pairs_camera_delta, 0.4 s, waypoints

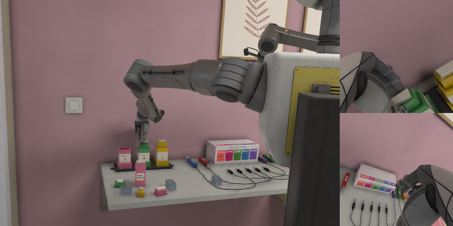R 385 -103 1338, -4 98 17, 13 -16 98, 104, tips 9 -10 133, 25 112 135, 7 113 135, -11 113 131. L -140 141 1572, -4 98 18, 30 18 -94, 28, tips 15 -26 134, 26 -71 136, 6 -71 135, -11 -47 61. Camera 563, 5 -98 -17

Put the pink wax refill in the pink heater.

R: position x=+0 y=+0 z=-1 rotation rx=+0.1 ry=+0.0 rz=+0.1 | L: position x=+3 y=-23 z=-73 rotation rx=-0.7 ry=+1.5 rz=+0.2 grip=+15 thumb thumb_x=-1 thumb_y=+6 thumb_z=+0 index index_x=+0 index_y=-10 index_z=+0 middle middle_x=+0 middle_y=-9 middle_z=+0 ring ring_x=+0 ring_y=+3 ring_z=+10
